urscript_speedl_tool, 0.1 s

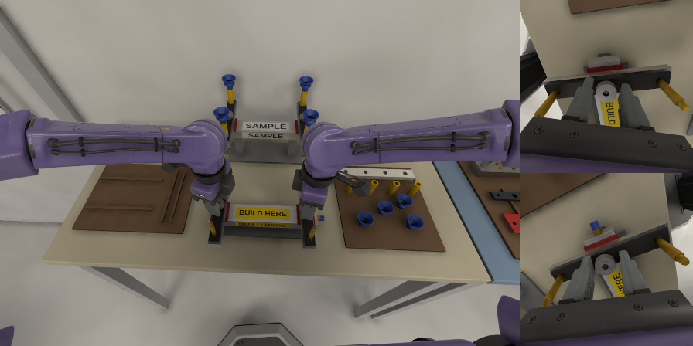R 117 519 295, 0 100 -1, -25 0 -97, 38. L -101 519 306, 0 100 0, 34 0 94, 38. Base. Camera 1464, 0 79 61, 100 0 0

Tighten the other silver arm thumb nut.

speedl(in_tool([-0.003, 0.001, 0.000, 0.08, 0.01, -2.04]), a=5) # right
rq_move(153) # right
speedl(in_tool([-0.001, 0.008, 0.000, 0.01, 0.00, -1.87]), a=5) # left
rq_move(152) # left
set_base([0.000, 0.000, 0.00])
